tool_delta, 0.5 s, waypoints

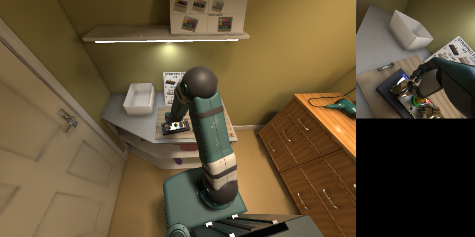R -69 722 531, -2 100 1, -37 -1 93, 17, tips 15 34 123, 24 65 126, 6 66 126. Base. Head -12 52. Camera 821, 0 78 62, 100 0 0

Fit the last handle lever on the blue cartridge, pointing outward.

R501498493501499499512t500488503i500500499m500499500 B500500500
